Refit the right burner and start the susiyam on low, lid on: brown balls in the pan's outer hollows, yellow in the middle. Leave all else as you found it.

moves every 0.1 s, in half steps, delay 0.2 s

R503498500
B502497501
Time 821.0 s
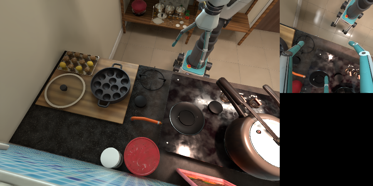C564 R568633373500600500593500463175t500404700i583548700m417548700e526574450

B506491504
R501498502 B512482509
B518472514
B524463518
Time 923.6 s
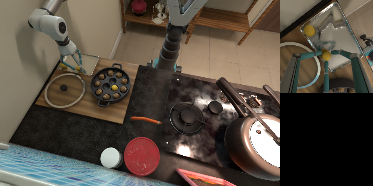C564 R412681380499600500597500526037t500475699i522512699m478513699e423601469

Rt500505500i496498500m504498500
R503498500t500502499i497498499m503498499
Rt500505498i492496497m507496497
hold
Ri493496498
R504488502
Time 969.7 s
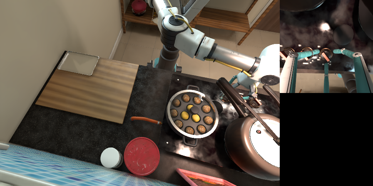C564 R619669329501600501425500566058t500465699i531518699m470518700e537600367

Rt500505500i496497500m505497500
R501500502t500505500i496497500m505497500
Rt500505500i496498500m505497500
Rt500499500i496498500m501500500
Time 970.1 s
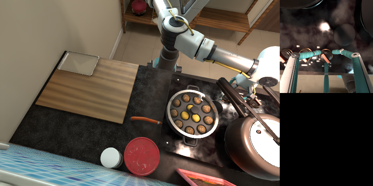C564 R619671329500600500425500566045t500472699i526515699m476514700e538601367

Rt500499500i496498500
Ri496498500
Rt500501500i499499500m502498499
Rt500515496i483490494m519488494
Rt500529490i467481485m536479485
Rt500537485i456475476m546473476
R501498502498492501500
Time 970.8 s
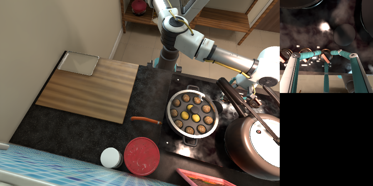C564 R619671329500600500425500566037t500474699i520511699m478513699e538601367

R501498502498478501500t500534487i457475477
R500498503500450500500
R500498503500420500500m546474477
R500500503500390500500i460472478m547477477
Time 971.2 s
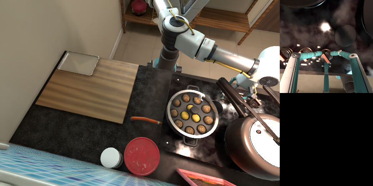C564 R619671329500600500421500562034t500476698i518512698m478512699e538601367

R501500504500368500500i463471479m550480476
R501500504499356498500
R501502504500350500500
R498502504500348500500
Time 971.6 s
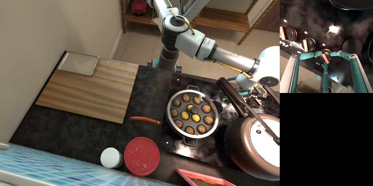C564 R619671329500600500400500497033t500476698i517512698m478511699e538600367

R498502504500348500500i460472478
R498502504500348500500
R495502503500348500500
R495502503500350500500
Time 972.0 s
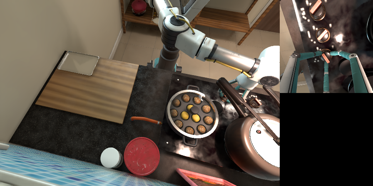C564 R620671329500600500428500431033t500476698i518511698m479512699e538600367

R495502503500354500500
R497502502500364500500
R496502501501378502500t500532488m544477477
R496502501501396502500
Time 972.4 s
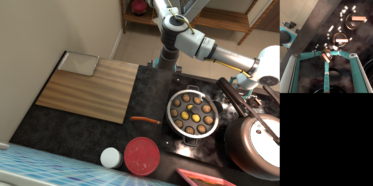C564 R620670329501600499510499401033t500477697i519511699m481513699e537600367

R496502501501416502500
R494502502500436500500i457474477
R494502502500456500500
R496502501501472502500
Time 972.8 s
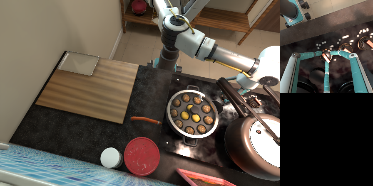C564 R620670329501600500558499418033t500477697i520510699m482514699e538600367

R496502501501486502500i456474476m543475478
hold
hold
Rt500531489i457472476m545477478
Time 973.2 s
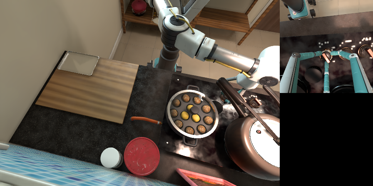C564 R620670329501600500567499426033t500477697i519512699m480512698e538600367

hold
Rt500524492i466478483m535483485
Rt500508498i488492496m512494496
R496500501t500499500i501500500m499500500
Rt500499500i501500500m499500500
R496498501t500498500i501500500m499500500
R497486502t500498500m498501500
R498470504t500494500i505502500m493503500
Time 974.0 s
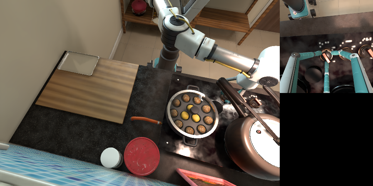C564 R620670329501600501567500426037t500475697i521514699m479514699e538600367

R501450512498502501500t500491501i510505499m491504500
R506440525496504501500i509505500
R515450556488508501500t500496501i505502500
R522470585484512502500t500498501i501500501m498501501
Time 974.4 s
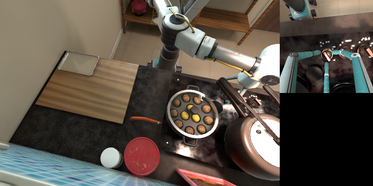C564 R619667330501600501567500426051t500468698i527516699m473516699e537598367

R530492614478516501500
R534504628474518501500e507486503
R535522632471522501500
R533538626470522499500
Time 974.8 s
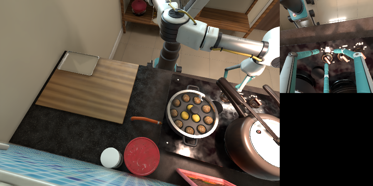C564 R622661340500600493563494422060t500464699i532518700m468518700e536593367

R527554606472522498500
R519562582473520497500
R513554557479516498500
R508542536486512498500
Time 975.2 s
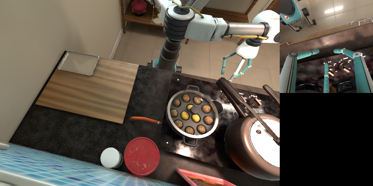C564 R628667360498597474552479417061t500464699i532518700m468518700e542591368

R505524521
hold
hold
hold
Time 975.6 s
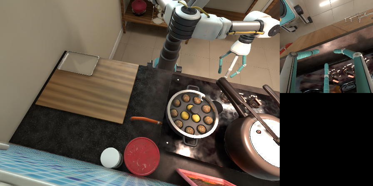C564 R629674365497594467546472416061t500464699i532518700m468518700e546592369

hold
hold
R500498500498500501500
hold
R500498500
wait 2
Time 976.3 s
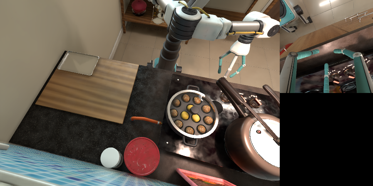C564 R629674366497594466546472416061t500464699i532518700m468518700e546593369

R498498501
hold
hold
hold
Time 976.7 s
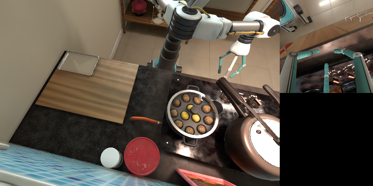C564 R629674366496594466546472416061t500464699i532518700m468518700e546592369

hold
hold
hold
hold
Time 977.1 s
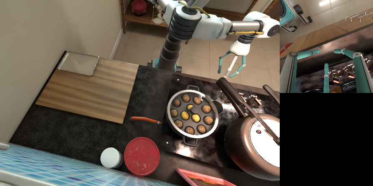C564 R629674365497594466546472416061t500464699i532518700m468518700e546592369

done
